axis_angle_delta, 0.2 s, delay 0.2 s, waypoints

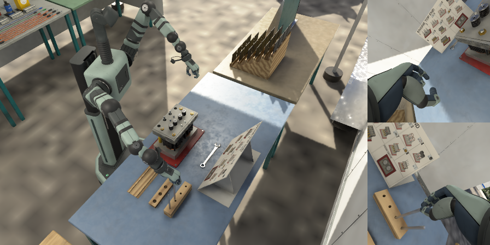R 625 -506 230, 2 0 -100, 100 1 2, 0, tips 14 33 104, 19 42 104, 4 48 105, -8 35 48. L 500 203 282, 0 0 -100, -96 29 0, 14, tips 14 -21 90, 14 -59 91, 5 -36 62, -8 -34 56. Base. Camera 907 -1173 1428, -22 64 -74, 95 31 -1

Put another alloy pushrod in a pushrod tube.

right position: 0.0 0.0 0.2; rotation: 0.74 -0.67 -0.07 0.3; thumb: 0.0 0.9 -0.3; index: -0.1 -0.2 -0.1; middle: 0.0 -0.6 -0.3; ring: 0.0 0.0 0.0
left position: 0.0 0.0 0.0; rotation: -0.24 0.50 0.83 0.6; gripper: 1.4; thumb: 0.0 0.0 0.0; index: 0.0 0.0 0.1; middle: 0.0 0.0 0.0; ring: 0.0 0.0 0.0
base: 0.0 0.0 0.0
